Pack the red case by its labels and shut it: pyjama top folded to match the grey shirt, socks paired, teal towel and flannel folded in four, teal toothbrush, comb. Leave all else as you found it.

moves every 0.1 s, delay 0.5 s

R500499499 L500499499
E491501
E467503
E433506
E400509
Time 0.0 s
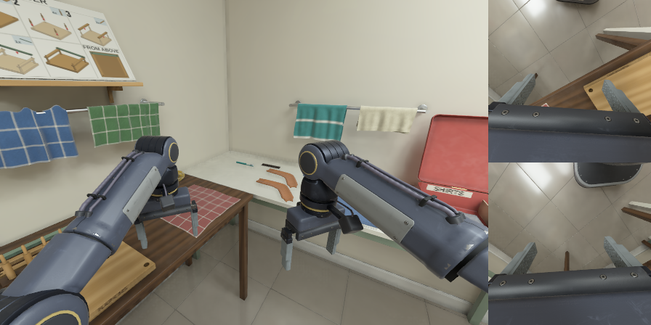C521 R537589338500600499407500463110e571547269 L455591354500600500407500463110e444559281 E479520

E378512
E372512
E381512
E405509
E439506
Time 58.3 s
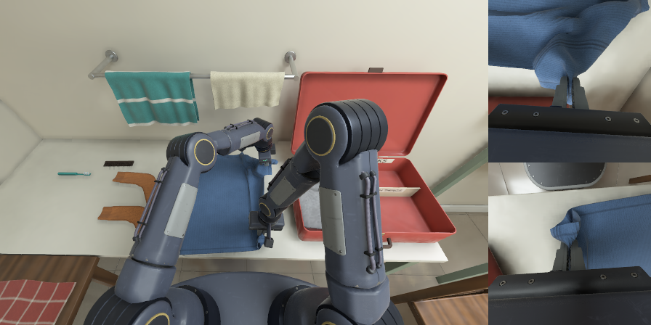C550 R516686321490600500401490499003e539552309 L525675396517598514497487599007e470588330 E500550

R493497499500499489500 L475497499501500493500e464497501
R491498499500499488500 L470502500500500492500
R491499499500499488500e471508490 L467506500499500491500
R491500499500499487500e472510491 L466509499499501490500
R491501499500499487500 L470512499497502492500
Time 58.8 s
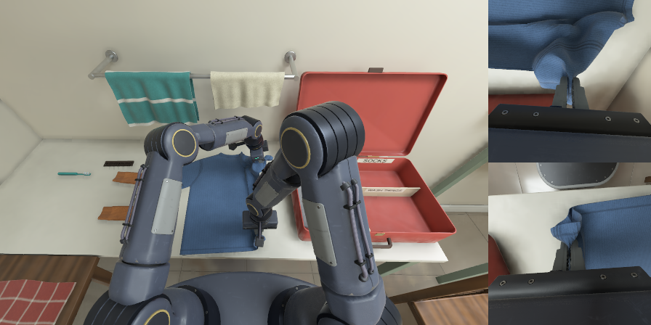C550 R514684321504600500400504498003e528550304 L518669396525595518495483598007e460581329 E500550

R491502499500499487500 L473516499495502494500
R493504499500499487500 L479518499494503494500
R494505499499499488500 L483518499494503494500
R495505499500500490500 L488517499495503496500
R496504499500500492500 L493514499496502498500
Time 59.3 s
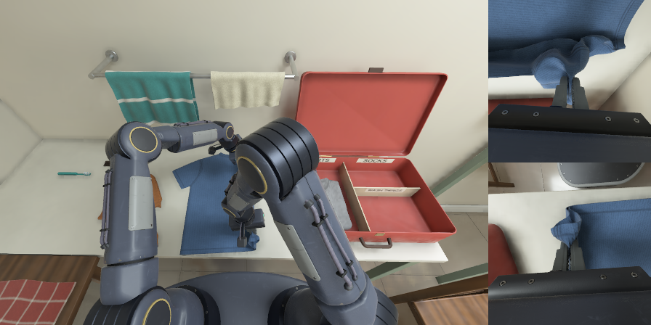C550 R509684321526596500404526496003e512553297 L501672396540590517493484598007e439581330 E500550

R497504499500500493500 L497512499497502498500
R498504499500500493500 L498510499497501498500
R499503499500500494500 L499508499498501499500
R500502499500500496500 L500506499498501499500
R500501499500500498500
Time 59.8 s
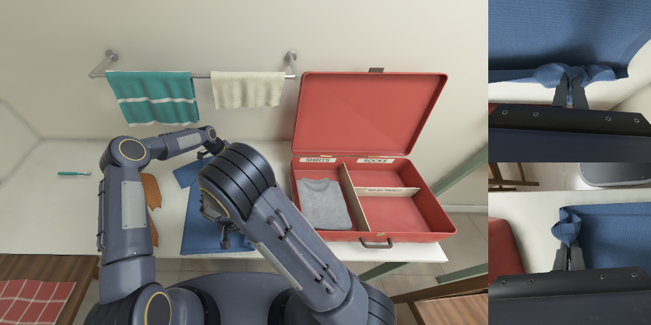C550 R506686321547589501412546495003e498562293 L492682396549587506497495600007e428594331 E500550

L500500500
hold
hold
hold
hold
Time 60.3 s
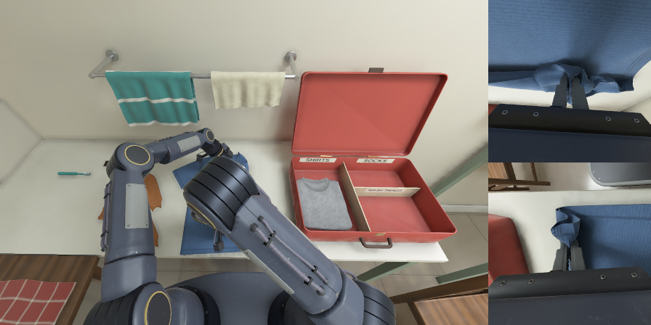C550 R504688321555583500417555495003e492568292 L490687396552586501499500600007e428601333 E500550

hold
R502500499 L502499499
hold
hold
hold
R501499499
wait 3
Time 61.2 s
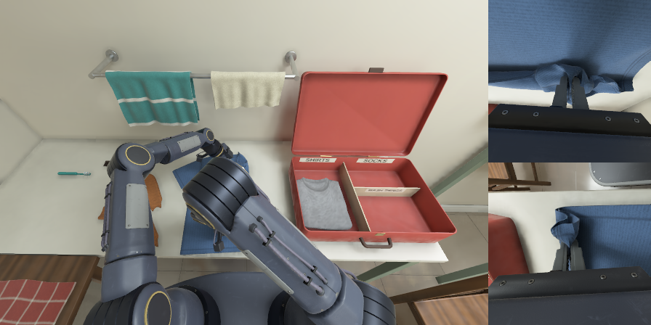C550 R504688321556583500417555495003e492569292 L490687396552586501499500600007e428602333 E500550

R501499499500500500527 L501500499500500501535
hold
R501498499500499499500
L501499498
hold
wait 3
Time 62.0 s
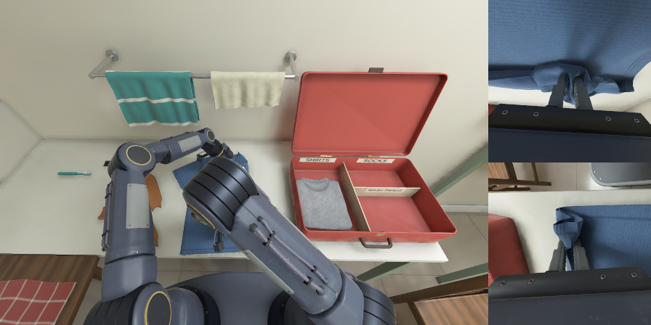C550 R504688321556583500417556494019e492569292 L490687396551586500499500600022e428602333 E500550

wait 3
R498500499 L501497499
R496500499500500501500 L501495499501499500500
R496499499 L500494499
R496499499 L499494499500498501500
R494500499500500501500 L499493499500498501500
R493500499 L498492499501498501500
R493499499500501501500 L497493499501498501500
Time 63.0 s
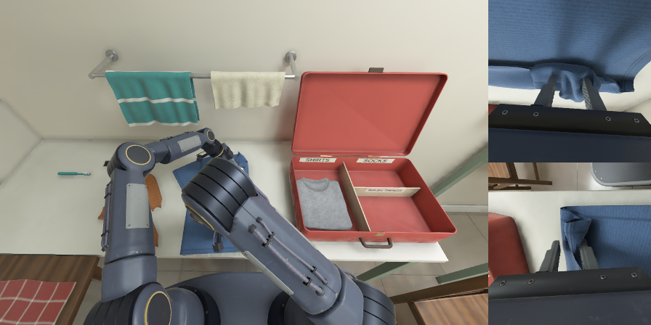C550 R504688321556583501418556494030e492569291 L491686395551586501499500600042e428601333 E500550

R493499499 L496492499500498501500
R492499499500500501500 L495493499500498501500
R491500499 L495493498500497501500
R490500499501500501500 L494493498501497501500
R490499498501500502500 L494494498501497502500
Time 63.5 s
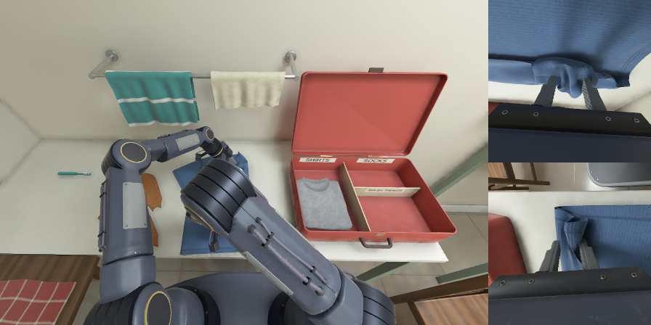C550 R500688321555583500417555494030e491569291 L489683395550587504495499600042e427598332 E500550

R489499498500500503500 L493495499500495502500
R488499498499500504500 L492495499499492502500
R487498498498501505500 L488496498498488502500
R486497497498501506500 L485496498498485503500
R484496497498501507500 L482496497498483503500
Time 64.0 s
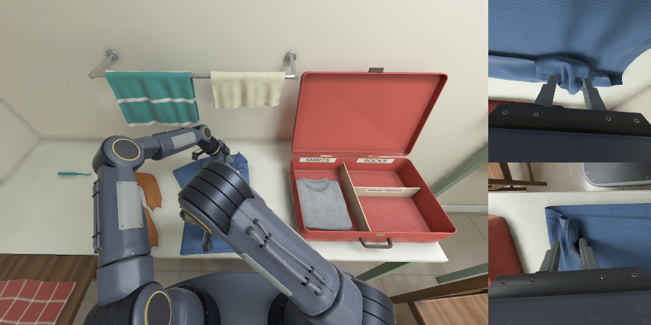C550 R495687321554584501416554494030e490570291 L486680395548587506490498600042e425593330 E500550

R483495496498501507503 L480496497498482503500
R483495495498501507500 L477497497497482504500
R481494494498500508500 L474497497497482504500
R482493494498500508500 L473497497497482503500
R482493494498501508504 L472497497497482503500
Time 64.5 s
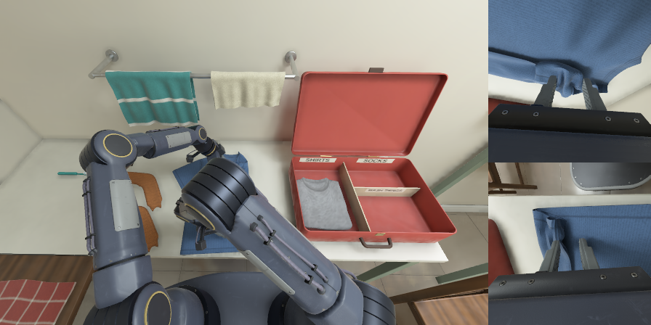C550 R488687319546589498411546494030e492569291 L480678395542590514470500595042e424586327 E500550

R481494494498501508500 L471497497497482504500
R482494494498501508500 L471497497497482504500
R483495493497501507500 L472498498498482504500
R484496494498501507500 L474499498498482503500
R484497495498501507500 L477499499498483503500
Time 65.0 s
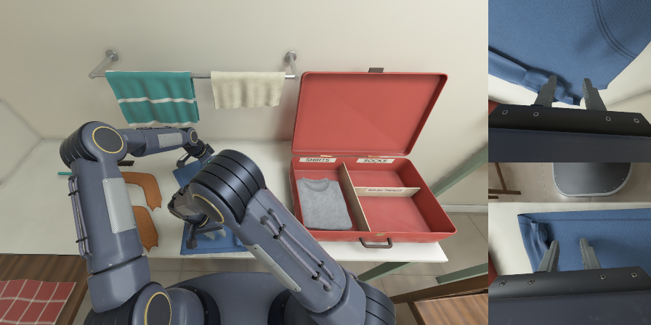C550 R477684317534594494406533493034e495566293 L466677393531593521439502579042e423576323 E500550

R486498495498501506500 L479499499498484502500
R487500495498500505500 L480500499498486501500
R488501495499500505500 L481501499499488501500
R488502496499500504500 L482503500500489500500
R489502496499500504500 L484504500500489500500
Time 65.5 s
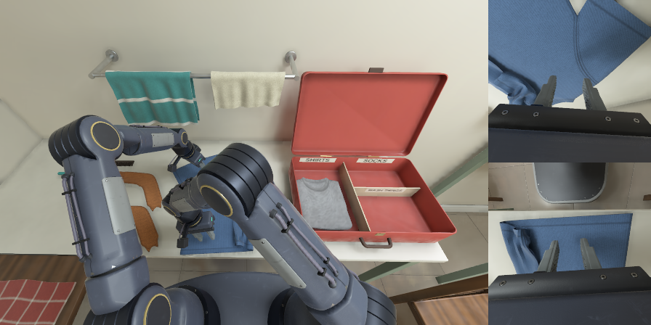C550 R468681314520597489402520494034e498563294 L450676392517595525416501555042e425570320 E500550

R490503496499500503500 L484506500499489500500
R490503496499500503500 L485506501499490500500
R491503496499500503500 L485507501500490500500
R492504496499500504500 L487507500500491500500
R492504496 L488507500500491500500
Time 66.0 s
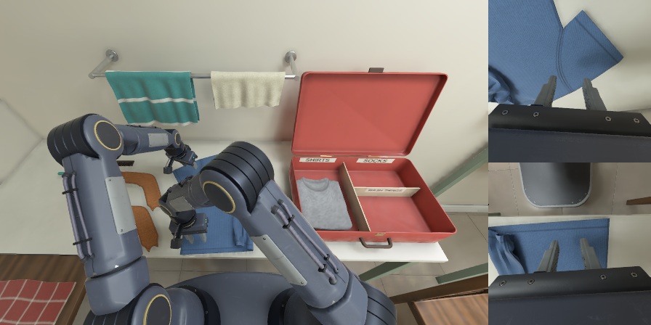C550 R460682312512598486401511494034e499564296 L440677393510596526406501533042e426568319 E500550

R493504497500500503500 L488507501500491500500
R493504497500500503500 L489507501500492500500
R495505497499500503500 L490507501500493500497
R495504497 L492507501500493500497
R495504498500500502500 L493506501500493500500
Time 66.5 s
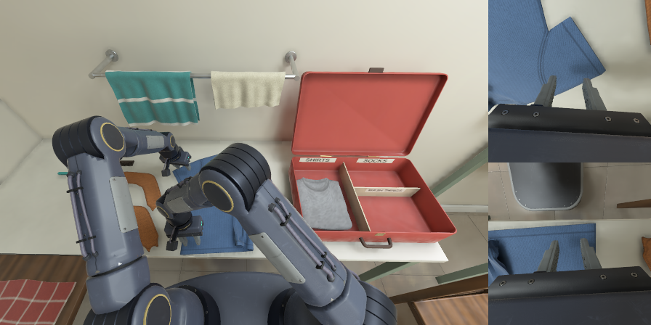C550 R455684310506599484400505494034e498566297 L431681393506596526401502515042e426570320 E500550

R496503497500500502500 L493505500500494500500
R497503498499500502500 L494505500500495500500
R499502498 L497502500
L499500500500499501500
hold
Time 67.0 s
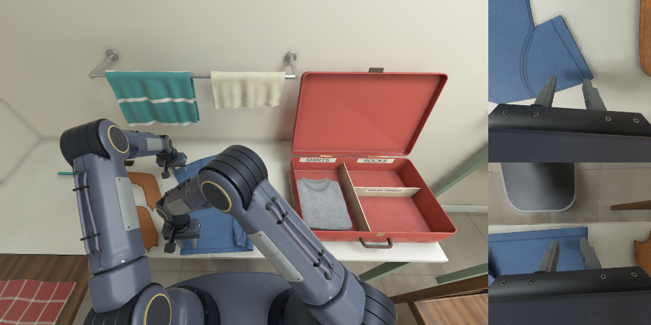C550 R451687309502599483400501494034e497569299 L426686394502596527400502500042e426574322 E500550

L501499499500500500500
L501499499
hold
hold
R500503500 L502502498
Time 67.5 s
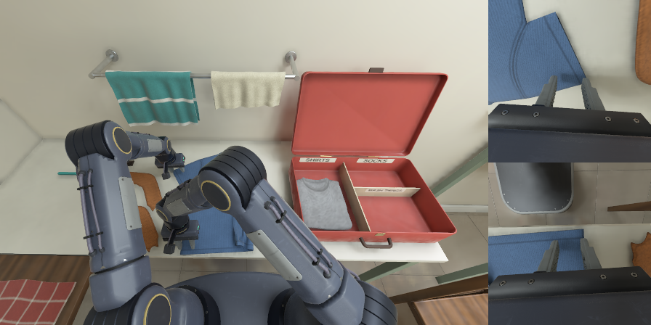C550 R450688309500598482400499494034e497570299 L423688395500596527400502494039e427575323 E500550

R500506500 L502506497
R501508499 L501508497499500501500
R501506499 L501507497
R501504499
hold
hold
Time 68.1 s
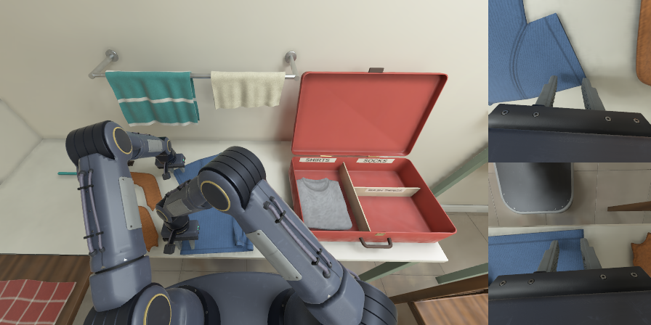C550 R450689309500598482400499494034e496570300 L424689394500596527400502494039e427576324 E500550

hold
L501500499
R501500499 L501501500
R501502499 L501501500
R501502499 L501501500
R501502499 L501502500
hold
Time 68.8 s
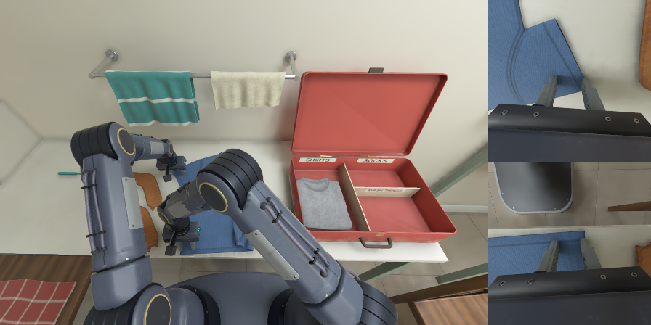C550 R450692309500598482400499494034e495573300 L424691394500597526400501494039e428577325 E500550

hold
hold
R501502499500499501497 L501502499500500500495
R502502499 L502501499
R503501499500500500491 L503501499500500499490
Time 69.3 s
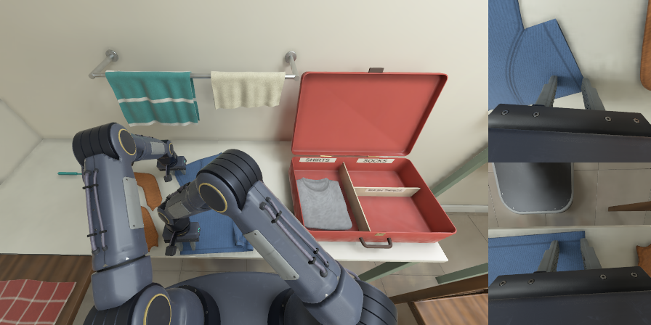C550 R450692309500598483400499494034e495573301 L424692394499597526400501494039e427578325 E500550

R504501499 L504502499
R504501499500500500494 L504502498500500500494
R504502499 L505501498
R503502499500500501495 L504502499500500500494
R504501499 L504502499
R504502499500500500496 L504501499500500500494
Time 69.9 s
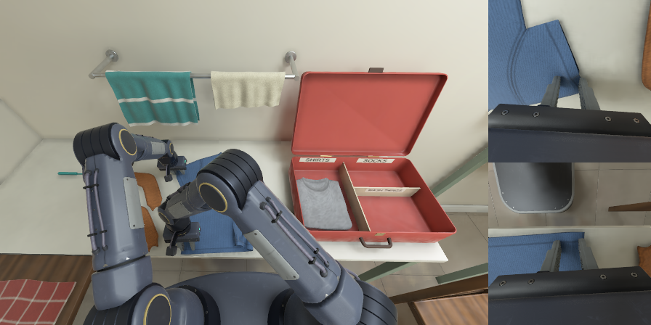C550 R450692309500598483400499493026e495573301 L424692394500597526400501494029e428578325 E500550

R504502499 L504502499
R504502499500500500493 L504502499500500500494
R504502499500500500494 L505501499500500499494
R504501499 L504502499
R505502499 L504502498
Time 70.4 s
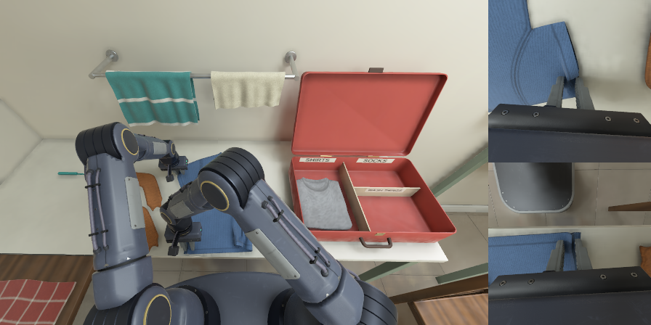C550 R452692309500599483400498493013e496572301 L426692395499597526400501494013e429578326 E500550

hold
L503502499
hold
R502501499
hold
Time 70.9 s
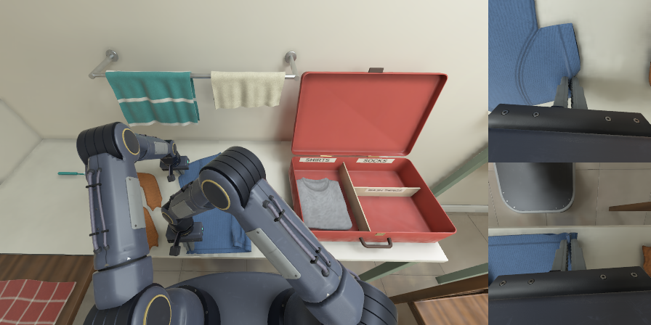C550 R453692309500599483400498493005e496572301 L427692395500597526400502493004e429578326 E500550

R502502499
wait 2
R502500499500500501500 L503495499500500501500
R503499499500500502500 L504489499500500503500
R503497499500500503500 L504484499501500503500
R503495499500500504500 L506481499501500504500
R503494499500500505500 L507480500501500504500
R503494499500501505500 L511480500501500504500
R504494499500501505500 L513479500501500505500
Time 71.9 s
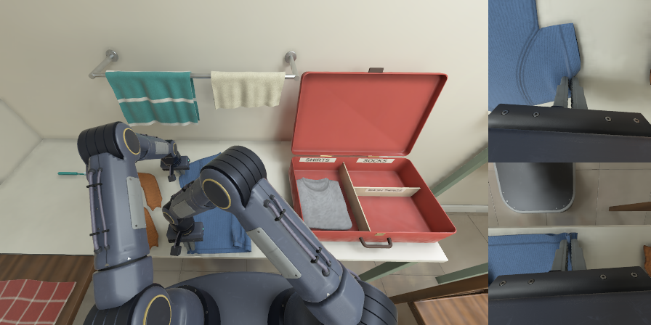C550 R453692309499598483400498493006e497571301 L428691395499597526400501494004e431577326 E500550

R506494499500500506500 L517478500502500505500
R507493500500500507500 L522478500501500505500
R508493499500500506500 L526479501501500506500
R509494499500500506500 L530481502501500506500
R510495500500500507500 L533484501501500506500
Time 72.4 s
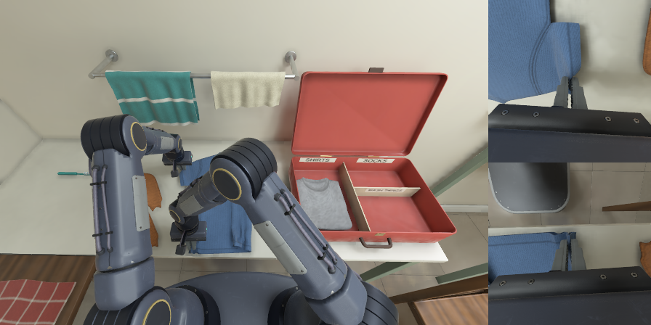C550 R454690309492598483401491494005e501568303 L431682395493596527400494493004e438570323 E500550

R510495500500500507500 L535487501501500506500
R511496500500500507500 L537491501500500506500
R511498499500500507500 L538495502500500506500
R511499500500500507500 L538500502500500506500
R511499500500500507500 L536502501500500506500
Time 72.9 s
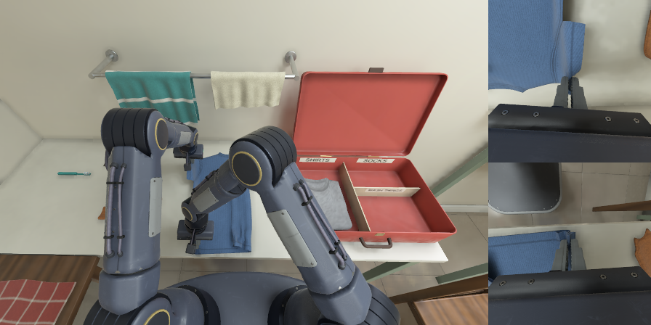C550 R458687309481597483402479494005e510564308 L443671396484594529401485493004e453563320 E500550

R510499499500500507500 L533504501499500506500
R509500499500500507500 L531508501499500506500
R508502500500500506500 L527512501499500505500
R506503500500500506500 L523515500499500505500
R505503499500500506500 L518516500499500505500
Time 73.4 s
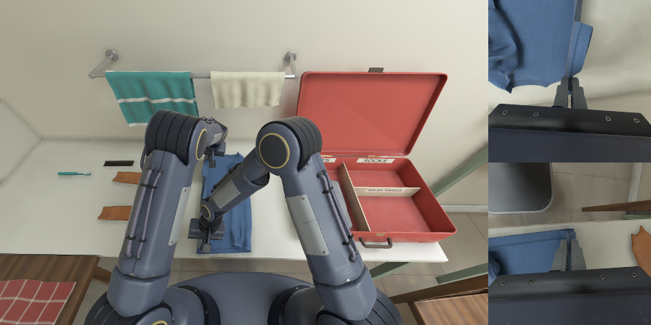C550 R463686309468593483406467494005e522564314 L463668397473592530404474493004e472565318 E500550

R504504499500499505500 L514517500499500505500
R503504499500500505500 L510516500500499504500
R502503499500500505500 L507516499500499503500
R502503499500500504500 L506516499499500503500
R501503500500500504500 L504515499499500503500
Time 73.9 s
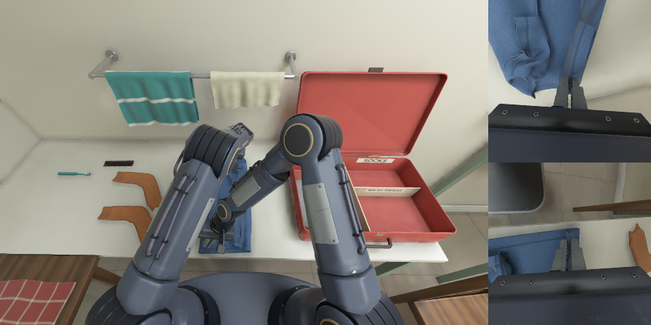C550 R467686310457589483411455494005e533568322 L478673398464589528407464494004e486575319 E500550

R500503499500500503500 L502513499499500503500
R500502499 L501508500
hold
hold
hold
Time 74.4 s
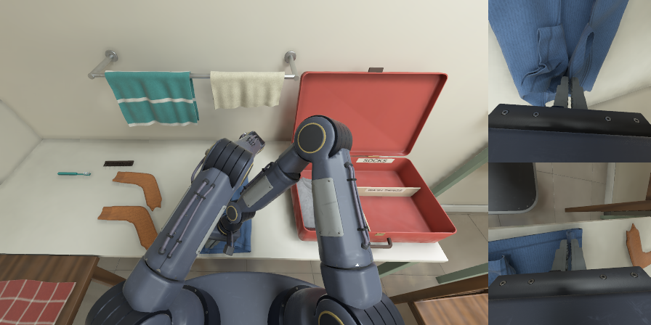C550 R469688310449584482415447494005e542574327 L483682398457586526410457493004e492586321 E500550

hold
hold
L499499499
R499500499
L499499499
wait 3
R499498499500500501519 L500498499500499500522
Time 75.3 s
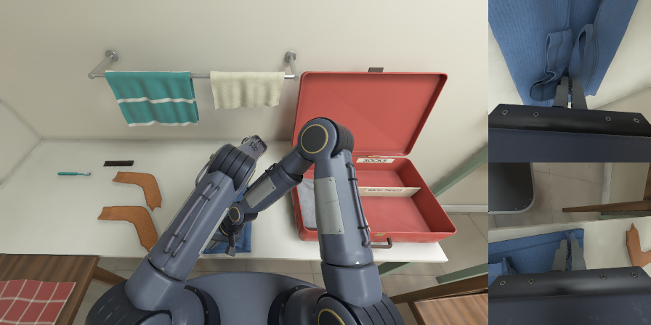C550 R469689310447583482417445494005e544576329 L484686398454585525411454494004e494591321 E500550

R499496499 L500497499501499500500
L499497499501500500500
hold
hold
hold
hold
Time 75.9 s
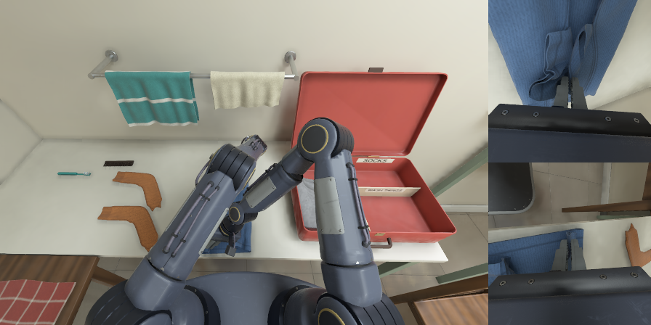C550 R469689310446582482417445494005e544577329 L484686398454585525411454493004e494591321 E500550

hold
R502499499 L503499499
R504499499 L507499499
R505499499 L509499499
R506500499501499499500 L508499499
R506500500 L507499499500500499500
R506499500 L506498499
R507499499500500499500 L506498499
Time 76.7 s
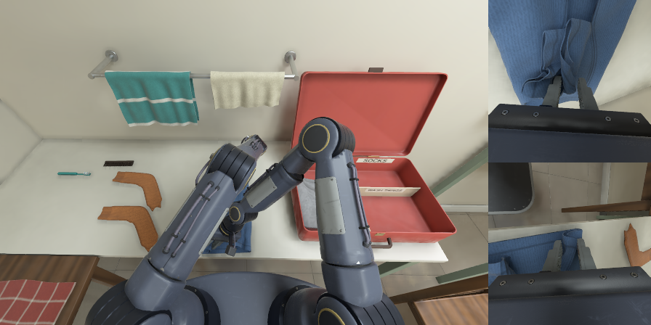C550 R469688310446582482417445494024e545576329 L484685398454585526411454493026e494590321 E500550

R508499499 L506498498
R508499499500500499500 L504497498
R508499500500500499500 L503496499500500499500
R509499500501499498500 L502496499500501498500
R509499500502498498500 L500495498499502498500
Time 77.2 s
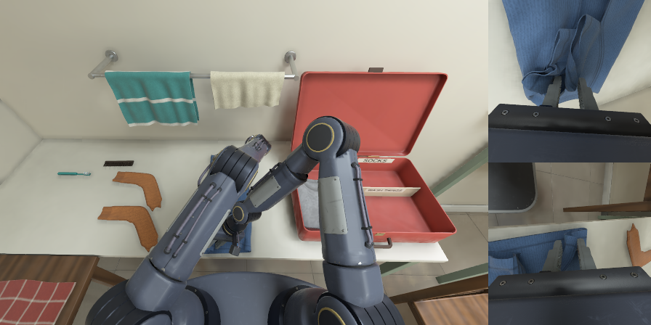C550 R472688310447583482417445492024e547575328 L488685398455586525411455493026e495591321 E500550

R510497499504495496500 L498490496498503496500
R511494500505493495503 L495485493497505494503
R510490500505492494500 L491480490496506494503
R512489501506491494505 L489477487495507493500
R512488501506491493500 L487476485495507493500
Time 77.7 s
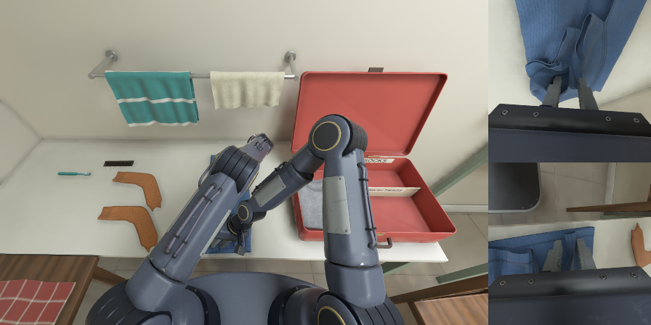C550 R477688310449584482415447492024e549573327 L491684398456586526410456494026e495591320 E500550

R512488501506491493500 L486477483496507493500
R511491500506490494500 L487484481496508493500
R512494500506488495500 L486490480495510494500
R512497501506487495500 L485496478494513496500
R512498501505486496504 L485499474495515498503
